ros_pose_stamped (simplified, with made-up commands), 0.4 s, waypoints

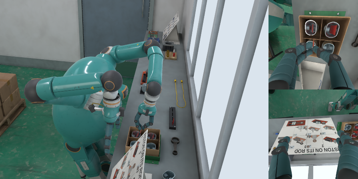R 204 -526 336, 0 0 -100, 0 100 0, 126, tips 0 -75 146, 12 74 147, -12 74 147. L 298 -182 141, -18 1 -98, 98 1 -18, 0, tips 0 7 145, 12 -8 146, -12 -8 146. Base. Camera 351 -1299 982, -8 87 -49, 99 12 5
right_pose: {position: {x: 0.2035, y: -0.5257, z: 0.3365}, orientation: {x: 0.000, y: 1.000, z: -0.001, w: 0.001}}
right_gripper: {position: 0.1261}
right_thumb: {thumb_x: 0.0000, thumb_y: -0.0749, thumb_z: 0.1456}
right_index: {index_x: 0.0115, index_y: 0.0737, index_z: 0.1467}
right_middle: {middle_x: -0.0115, middle_y: 0.0737, middle_z: 0.1467}
left_pose: {position: {x: 0.2981, y: -0.1819, z: 0.1407}, orientation: {x: -0.701, y: -0.708, z: 0.059, w: 0.067}}
left_gripper: {position: 0.0000}
left_thumb: {thumb_x: 0.0000, thumb_y: 0.0068, thumb_z: 0.1452}
left_index: {index_x: 0.0115, index_y: -0.0084, index_z: 0.1465}
left_middle: {middle_x: -0.0115, middle_y: -0.0076, middle_z: 0.1461}
base: {forward: 0.0000, left: 0.0000, turn_left: 0.000}

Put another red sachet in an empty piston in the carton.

right_pose: {position: {x: 0.2041, y: -0.5254, z: 0.3368}, orientation: {x: 0.000, y: 1.000, z: -0.001, w: 0.002}}
right_index: {index_x: 0.0115, index_y: 0.0736, index_z: 0.1468}
right_middle: {middle_x: -0.0115, middle_y: 0.0736, middle_z: 0.1468}
left_pose: {position: {x: 0.2732, y: -0.2215, z: 0.1326}, orientation: {x: -0.700, y: -0.708, z: 0.064, w: 0.066}}
left_thumb: {thumb_x: 0.0000, thumb_y: -0.0007, thumb_z: 0.1421}
left_index: {index_x: 0.0115, index_y: -0.0019, index_z: 0.1438}
left_middle: {middle_x: -0.0115, middle_y: -0.0023, middle_z: 0.1441}
base: {forward: 0.0002, left: -0.0002, turn_left: 0.000}
